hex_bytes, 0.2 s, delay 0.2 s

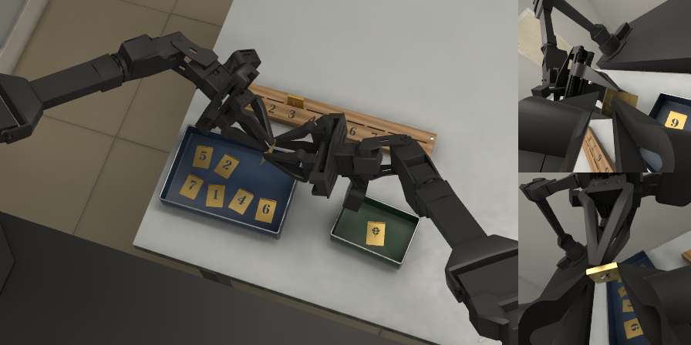R -55 1123 476, -96 24 16, 24 37 90, 29. L -65 1109 488, 69 28 -67, -53 83 -19, 16. Camera 1297, -6 93 36, 100 7 0

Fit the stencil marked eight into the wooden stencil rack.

8058197FF7DD81B812B638738706CB8237776BF94A
